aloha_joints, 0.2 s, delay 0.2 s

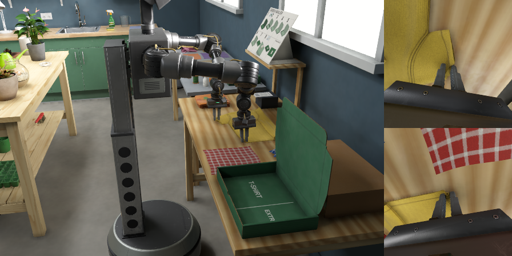R joints 85 18 -118 95 -60 -10 77, 498 -153 834, 5 0 -100, -100 -1 -5, 12. L joints 85 19 -120 110 -61 -15 -92, 419 157 835, 0 0 -100, -100 -1 0, 14. Torso joints 798. Base. Camera -3 -1778 1658, 13 90 -41, 99 -15 -2
[1.477, 0.336, -2.096, 1.918, -1.072, -0.262, -1.598, 0.12, 1.483, 0.306, -2.067, 1.664, -1.048, -0.183, 1.339, 0.11, 0.798, 0.000, 0.000, 0.000]

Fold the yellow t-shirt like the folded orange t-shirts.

[1.476, 0.337, -2.096, 1.895, -1.067, -0.253, -1.621, 0.07, 1.480, 0.301, -2.067, 1.639, -1.044, -0.171, 1.321, 0.07, 0.797, 0.000, 0.000, 0.000]
